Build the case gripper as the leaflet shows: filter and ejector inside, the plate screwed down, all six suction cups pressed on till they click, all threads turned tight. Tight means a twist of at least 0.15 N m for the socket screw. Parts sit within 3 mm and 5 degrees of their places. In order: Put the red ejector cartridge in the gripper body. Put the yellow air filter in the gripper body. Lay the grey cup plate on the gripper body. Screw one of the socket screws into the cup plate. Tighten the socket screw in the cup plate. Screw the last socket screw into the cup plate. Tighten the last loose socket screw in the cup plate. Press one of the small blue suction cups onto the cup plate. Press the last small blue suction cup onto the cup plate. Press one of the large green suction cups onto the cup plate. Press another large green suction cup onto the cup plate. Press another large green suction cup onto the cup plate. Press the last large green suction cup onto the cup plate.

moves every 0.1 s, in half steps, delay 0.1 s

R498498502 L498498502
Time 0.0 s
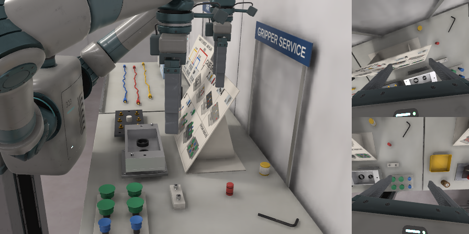C523 R498573422500600500496500400128e441524361 L531580516500600500496500400128e494527591

B496500501
B485499504
B470497508
B456495512
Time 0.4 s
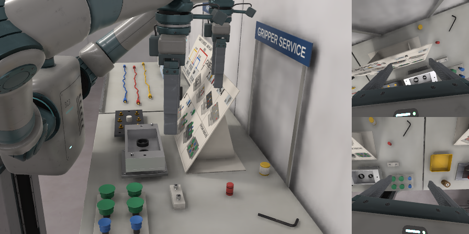C523 R496574423499600500496500400128e439524362 L529581517499600500496500400128e492527592

B446494514
B439493516
B437493516
B440493516
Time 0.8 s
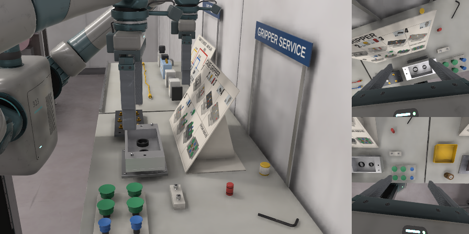C523 R474573425500600500501500400128e423524362 L503580521500600500501500400128e467527594

B447494514
B457496512
B469497509
B484499505
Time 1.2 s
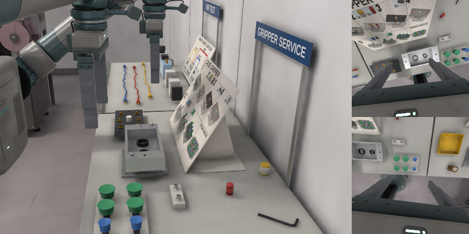C523 R456573427500600500504500400128e407524362 L481580523500600500504500400128e441527595

hold
hold
hold
hold
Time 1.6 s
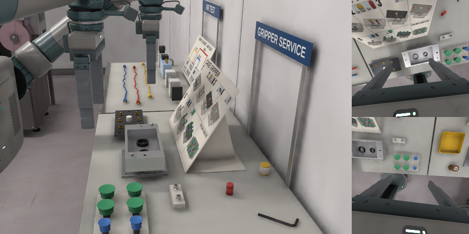C523 R456574427500600500505500400128e405524362 L480581524500600500505500400128e436528595

hold
hold
hold
hold
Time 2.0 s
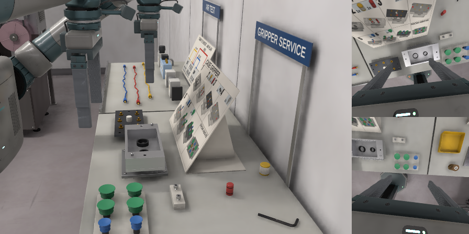C523 R455573427500600500505500400128e404524362 L479580524500600500505500400128e436527596

R522514512500500500494 L488516522500498500492
R544528523500500500484 L475530543500494500480
R573548537500502500500e562500538 L463552571500490500500
R595560549500502500491e577500553 L457566588500488500467
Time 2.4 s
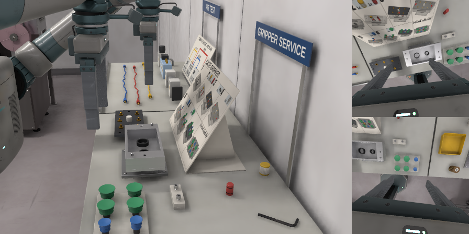C523 R458575428500600500505500400112e407524363 L478582526500600500506500400128e435528598

R608568554e586504561 L453576597500486500500
R612572555500502498490e593512565 L450576599500486500488
R612574553e594516567 L448576598500486500500
R613574551499502498490e593522571 L448576598500486502487
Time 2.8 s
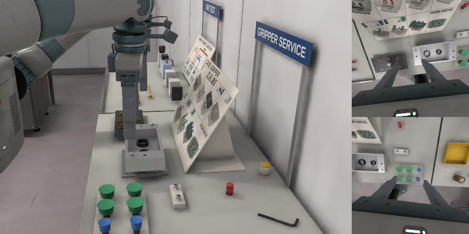C523 R477587437499600500504500400093e419525372 L470595543501600500514500401083e429534614

R613574551e593528575 L448576598500486502500
R614574554500502498491e592534579 L448578598500486502488
R614574554 L449576596500486500500
R614574554501504496490 L449578596500486500488e434560582
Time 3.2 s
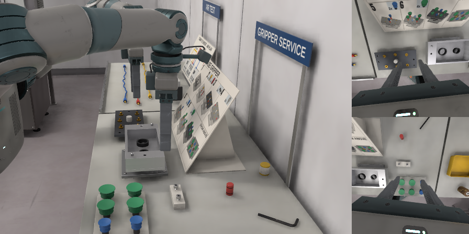C523 R493598445499600500503500400074e434528384 L463607557500600500521500402058e420543630

R615574552 L450580593500486500500
R615572552501502496490 L454582585500486500500
R615574552500502498500 L466578562
R615574552500502498490e576570606 L479568536
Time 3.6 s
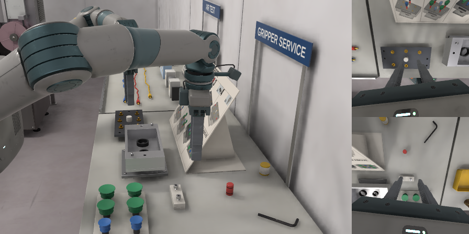C523 R514611454499600500501500400054e448536397 L455622574501600500530499405046e409553644

R611578551 L490544514502498500500
R604580545501502496500
R578578534
R548570520
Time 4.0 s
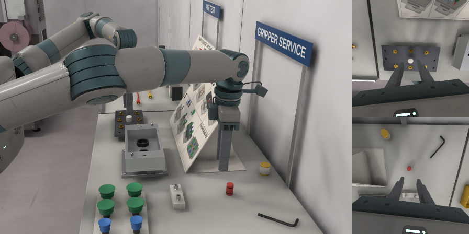C523 R532624463498600500500500400044e460548414 L453629577500600500531500405046e406559648

R522548510
hold
hold
R499500498
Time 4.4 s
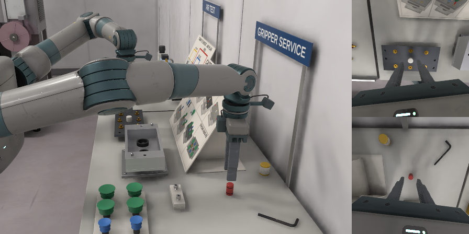C523 R537632465499600500500500400044e464555420 L453629577500600500531500405046e406559648

hold
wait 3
R495496497 L497496497
hold
hold
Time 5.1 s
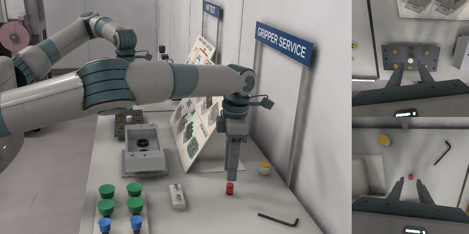C523 R537632465500600500500500400044e464555419 L453629577500600500531500405046e406559648

hold
hold
R499522496500500500494
R501546494
R501560494
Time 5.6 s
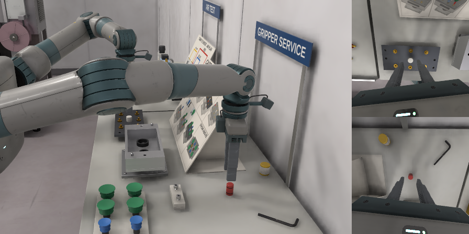C523 R536633465500600500500500400038e464555419 L453629577500600500531500405046e406559647

R501556496
R499538498e508518508
Re504506509 L497498497
hold
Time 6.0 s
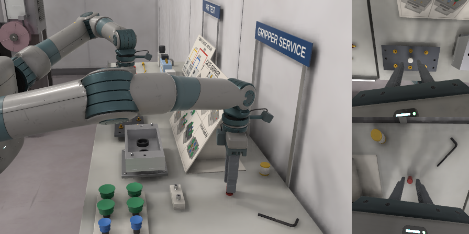C523 R537641464500600500500500400038e466560419 L453629577500600500531500405046e406559647

hold
hold
R499498498500500500462
hold
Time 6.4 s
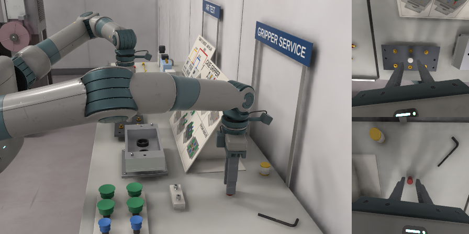C523 R537643464500600500500500400038e466559419 L453629577500600500531500405046e406559647

hold
hold
R498494500
R498468500
R494438500
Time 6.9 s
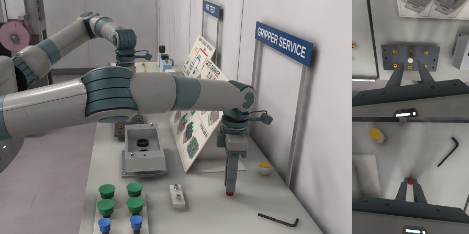C523 R537643464500600500500500400018e466560419 L453629577500600500531500405046e406559647

R480408507500498500500
R459396516500494500500
R430404534
R403424548500492500500
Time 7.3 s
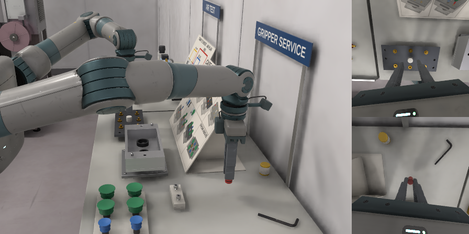C523 R535631465500600500501500400018e463553419 L453629577500600500531500405046e406559647

R386440558e465432483
R380448558500492502500e464436487
R377454562e466440496
R375460563501492502500e469446500
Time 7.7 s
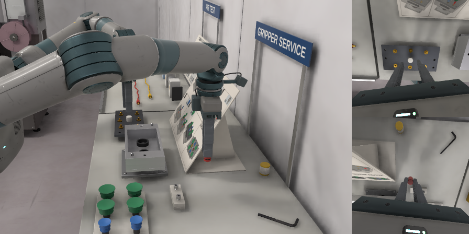C523 R519620474501600500505500400018e457541415 L453629577500600500531500405046e406559647

R372472565501492502500e472452505
R370484564501492502500e475458510
R370494566501494502500e479462517
R372502565500494502500e482466522
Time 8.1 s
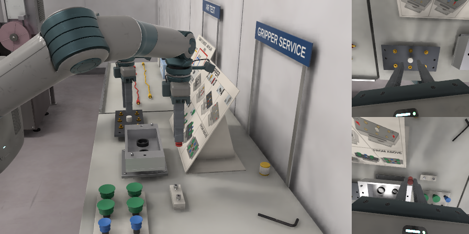C523 R501615483501600500509500400018e451532415 L453629577500600500531500405046e406559647

R382514561500494502500e489474528
R394530552501494502500e497486530
R425544535
R456552518
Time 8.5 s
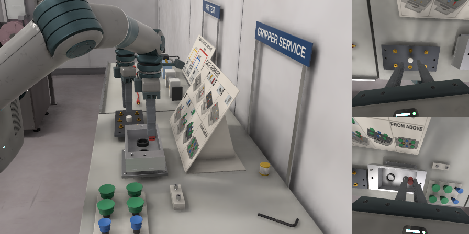C523 R479616495501600499512499401018e448526419 L453629577500600500531500405046e406559647

R482540506
hold
hold
hold
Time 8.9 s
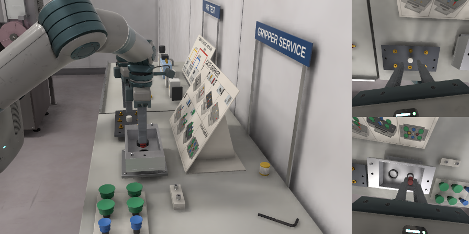C523 R474623497500600500513500401018e450528421 L453629577500600500531500405046e406559647

hold
hold
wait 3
R499502498
R502504499500500498500
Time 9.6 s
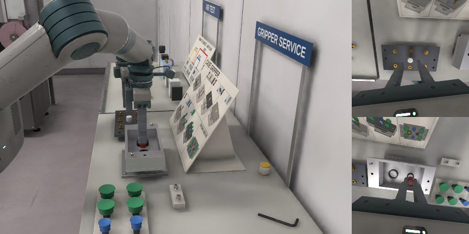C523 R474623497500600500513500401018e450528421 L453629577500600500531500405046e406559647

R502510499
R502512499
R500512498
R499512498
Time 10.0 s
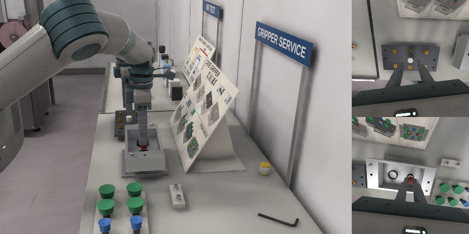C523 R475625498500600500513500401018e451528421 L453629577500600500531500405046e406559647

R499512498
R496514499
R498514500
R498514500
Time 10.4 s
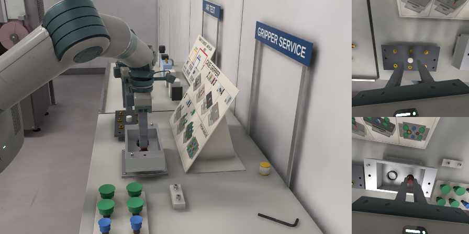C523 R475627497500600500513500401018e451529421 L453629577500600500531500405046e406559647

R499512498
R499512498
R499514498
R499512498
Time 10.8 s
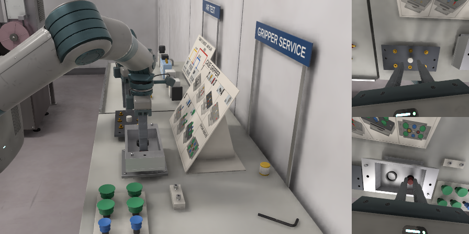C523 R475630498500600500513500401018e452531421 L453629577500600500531500405046e406559647

Re502502507
R499498498
hold
hold
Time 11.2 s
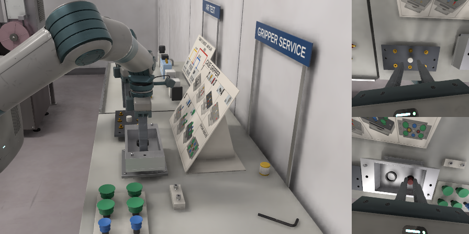C523 R475630498500600500513500401018e452531422 L453629577500600500531500405046e406559647

hold
hold
hold
R499498498500500500514e506510500
hold
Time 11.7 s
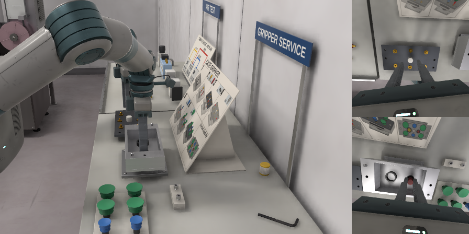C523 R475630498500600500513500401021e452530422 L453629577500600500531500405046e406559647

hold
hold
R496492499
R496468499
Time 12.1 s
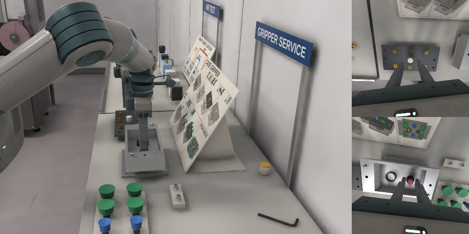C523 R475630498500600500513500401032e453531421 L453629577500600500531500405046e406559647

R499446496
R508430485502508500500
R517434473505518503500
R528452462509532506500e487496453
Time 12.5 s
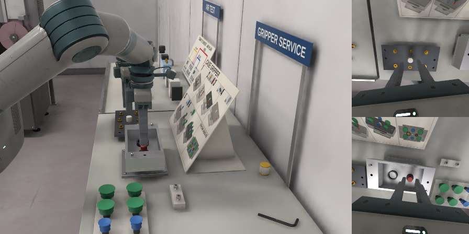C523 R475622497500600501511501401032e451529420 L453629577500600500531500405046e406559647

R536472454513540507503e490506448
R542486449512544509500e493514445
R544492447514546510500e496518443
R544494447515546508500
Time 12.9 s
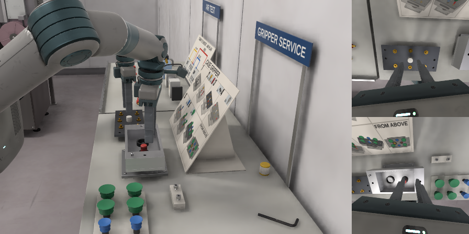C523 R482618490496600507490507401035e448529411 L453629577500600500531500405046e406559647

R544494447515546508503
R544494447513546507500
R544492447512546509500
R546494450514546510500
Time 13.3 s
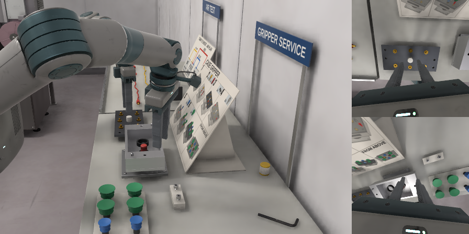C523 R489617481495598516464513408038e447532401 L453629577500600500531500405046e406559647

R547494452514546510500
R548494456515546508500e495520464
R552494459513546507504e495516472
R552496464513546507500e498516477
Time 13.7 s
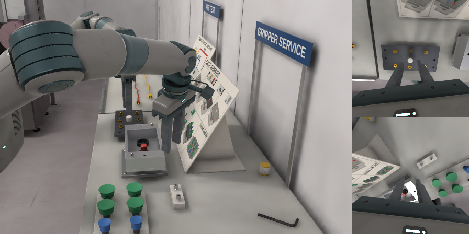C523 R496616475494597524443517420038e446535394 L453629577500600500531500405046e406559647

R555496471513546507500e502520482
R556498475515546508500e505520487
R557498477514546510500
R561498480514546510500
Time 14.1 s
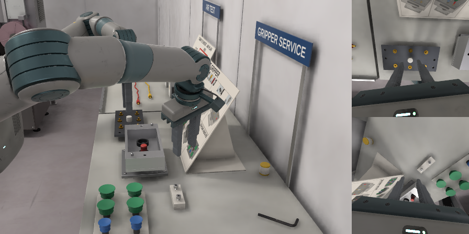C523 R505616470497595533424519438042e446538390 L453629577500600500531500405046e406559647

R561498487515546508504
R564500491513546507500e517530498
R565502496513548507500e521536499
R568504499513546507500e523536506
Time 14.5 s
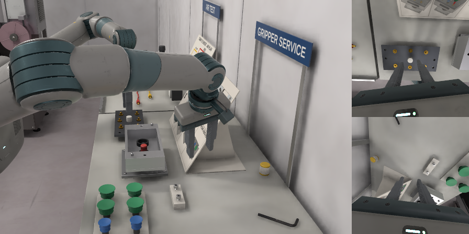C523 R516616467502592540409518462046e447541389 L453629577500600500531500405046e406559647

R569502503515546508500e523528514
R570504507515546508500
R571502512515548508504
R573506514515548508500
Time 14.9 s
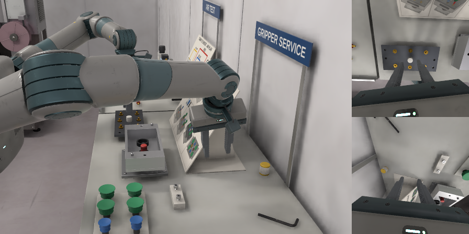C523 R528617468509588546401515492046e450546390 L453629577500600500531500405046e406559647

R575504515515546508500
R574506517513546507500
R572506516513546507500
R569508520513546507500
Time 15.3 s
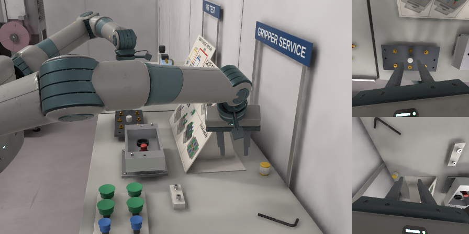C523 R541618470517585549402509519050e454549395 L453629577500600500531500405046e406559647

R567512521515546508504
R565516527513544505500
R564524533511536505500
R564538547507524504500
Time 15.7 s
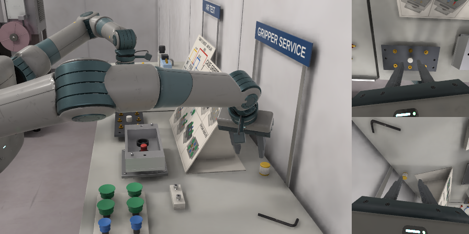C523 R552620474526583550410502543054e458552402 L453629577500600500531500405046e406559647

R562546557504512501500
R551548558
R535540548
R518522527
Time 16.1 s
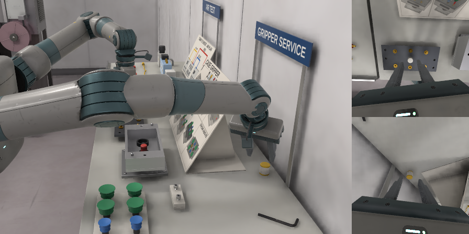C523 R561627482528582550413499550054e465560414 L453629577500600500531500405046e406559647

R505508512
hold
hold
hold
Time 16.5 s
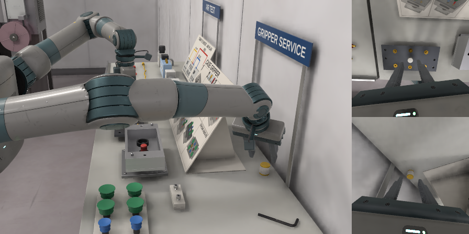C523 R564630486529582550413500550054e466563419 L453629577500600500531500405046e406559647

R507518512500500500493
R515538524500500500492
R520552536
R520554534
R517548531
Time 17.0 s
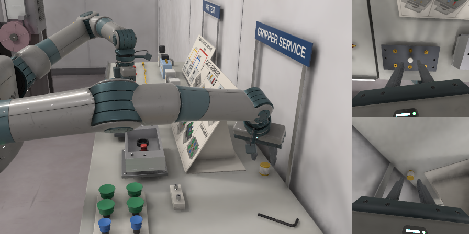C523 R566634489528582550413500550046e468568423 L453629577500600500531500405046e406559647

R513540524
R506526516
hold
hold
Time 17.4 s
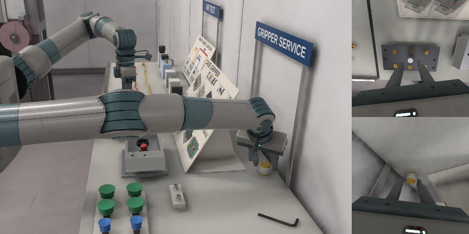C523 R569642494528582550413500550046e470575430 L453629577500600500531500405046e406559647

R497498497
hold
R497498497500502500460
R497498497500502500460
R497498497500500500460
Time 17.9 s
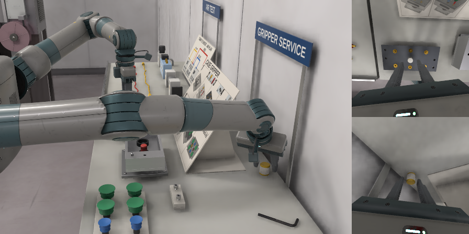C523 R569642494529582550413500550046e470575431 L453629577500600500531500405046e406559647

R497498497500500498490
R492484492500500498490
R484462482500500500490
R470436462
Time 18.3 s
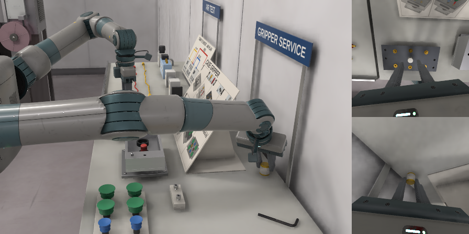C523 R569642494529582550413500550028e470575430 L453629577500600500531500405046e406559647

R454420439
R435416424e460410397
R415418421
R396428430500492500500
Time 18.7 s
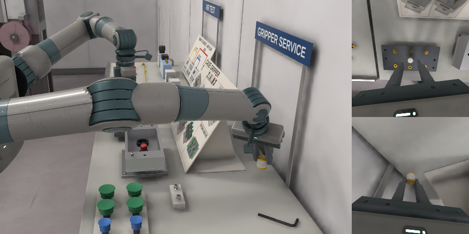C523 R563631486530582549414501550028e466563417 L453629577500600500531500405046e406559647

R380440445500484502500
R368452460500476502500
R361462471501474502500
R356470482501472502500
